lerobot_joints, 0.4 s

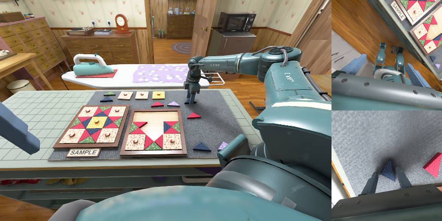R joints 98 66 -117 74 -81 73 124, 481 -491 29, 0 1 -100, -89 46 0, 49. L joints 146 37 -100 120 -40 90 -101, 269 106 332, 0 0 -100, 0 -100 0, 110. Torso joints 396. Base. Head -35 43. Camera 97 -48 469, 60 -42 -68, -58 -82 0
{"right_j1.pos": 98.3, "right_j2.pos": 65.7, "right_j3.pos": -116.5, "right_j4.pos": 74.0, "right_j5.pos": -80.7, "right_j6.pos": 72.9, "right_j7.pos": 123.7, "right_grip.pos": 45, "left_j1.pos": 145.5, "left_j2.pos": 36.7, "left_j3.pos": -100.0, "left_j4.pos": 120.1, "left_j5.pos": -40.1, "left_j6.pos": 90.1, "left_j7.pos": -100.6, "left_grip.pos": 100, "t1.pos": 396.2, "forward.pos": 0.0, "left.pos": 0.0, "turn_left.pos": 0.0, "pan.pos": -35.2, "tilt.pos": 43.0}

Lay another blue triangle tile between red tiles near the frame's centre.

{"right_j1.pos": 97.2, "right_j2.pos": 65.4, "right_j3.pos": -116.6, "right_j4.pos": 73.7, "right_j5.pos": -80.7, "right_j6.pos": 71.7, "right_j7.pos": 123.6, "right_grip.pos": 45, "left_j1.pos": 145.5, "left_j2.pos": 36.7, "left_j3.pos": -100.0, "left_j4.pos": 120.1, "left_j5.pos": -40.1, "left_j6.pos": 90.1, "left_j7.pos": -100.6, "left_grip.pos": 100, "t1.pos": 396.2, "forward.pos": 0.0, "left.pos": 0.0, "turn_left.pos": 0.0, "pan.pos": -35.0, "tilt.pos": 43.0}
